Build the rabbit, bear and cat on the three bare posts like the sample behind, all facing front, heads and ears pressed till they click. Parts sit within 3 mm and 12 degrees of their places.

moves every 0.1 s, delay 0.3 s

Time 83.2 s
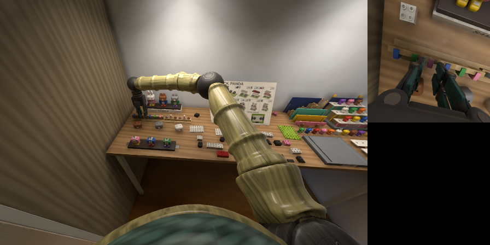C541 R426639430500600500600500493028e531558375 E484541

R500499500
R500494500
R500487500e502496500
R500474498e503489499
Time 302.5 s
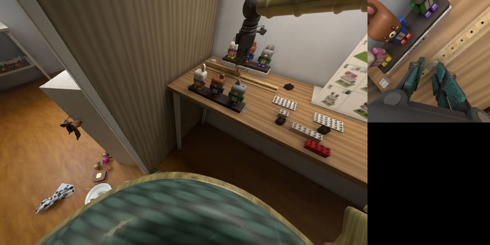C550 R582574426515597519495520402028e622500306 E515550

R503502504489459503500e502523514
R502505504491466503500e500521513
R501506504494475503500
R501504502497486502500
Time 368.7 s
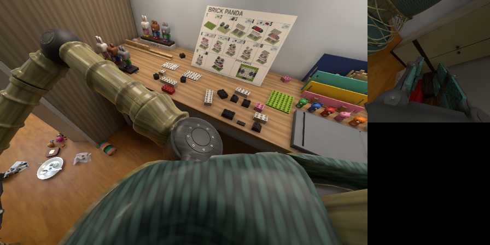C552 R364612239559519422459424450034e404546359 E420552

R483586514501521482500
R487588516502521483500
R492590518504521484500
R497589520505519485500
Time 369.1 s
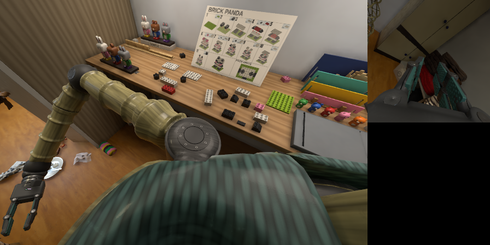C552 R351651243532501405421445473034e402576362 E420552

R502588522505518486500
R506585522505518487500
R511582523506517488500
R514578522506516489500
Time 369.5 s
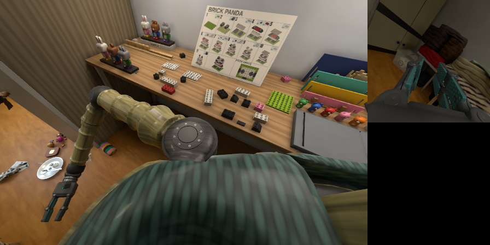C552 R347685250507500400407465494034e407601363 E420552

R516574522507514490500
R519570521507513491500
R520564522507512492500
R522559521506511492500
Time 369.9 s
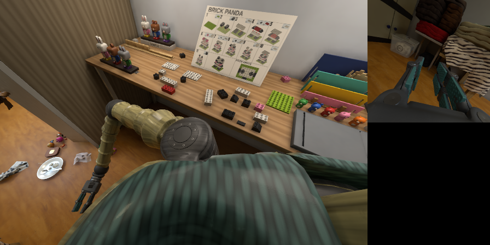C552 R351722259483508402403483516034e415622363 E420552

R521552519506510493500
R522547516506509494500
R520540514505507495500
R518533512504506496500
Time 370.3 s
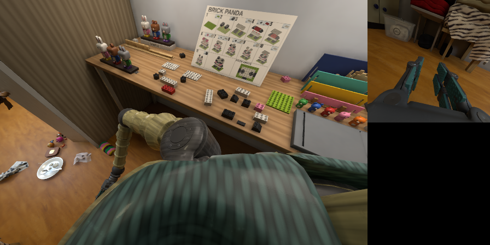C552 R360754270466521408406495534034e425637363 E420552

R510519507
R503507503
hold
hold
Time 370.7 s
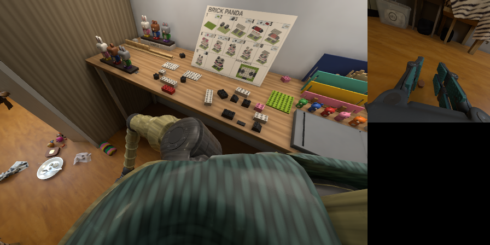C552 R368771276459529414410499543034e432647362 E420552

R498504496501498500500
R497510493500497500500
R496513490500496500500
R497514491
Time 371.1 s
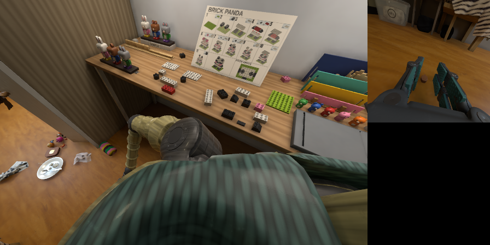C552 R370774277457531415411500545034e433648362 E420552

R495510493500499500500
R498507495
R499504498
hold
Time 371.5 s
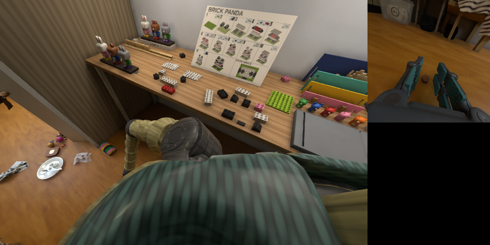C552 R369779273461531413409500540034e430652355 E420552

hold
R500499500500500500475
hold
hold
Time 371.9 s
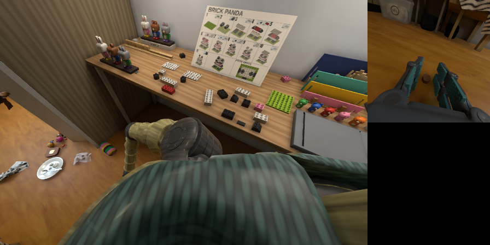C552 R368781272462530413408500540034e430654352 E420552

hold
R500499500
R500495500
R500489500
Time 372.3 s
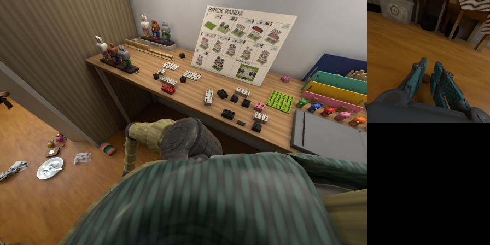C552 R368781272462530413408500540019e430654352 E420552

R500481500
R500476501
R499479501
R500485500
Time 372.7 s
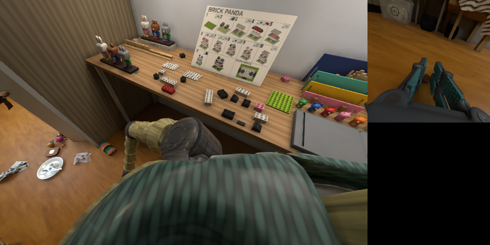C552 R368779272462531413408500540019e430652354 E420552

hold
R500498500
hold
hold
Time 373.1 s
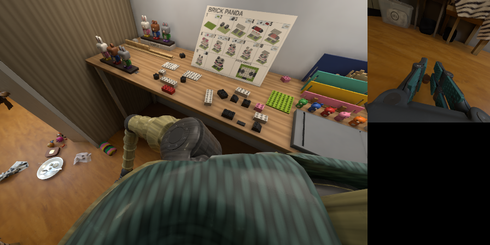C552 R368771272462531413409500540019e429645361 E420552

R491482494499497503500
R481464489498494506500
R475451485497491508500
R475446484496490510500
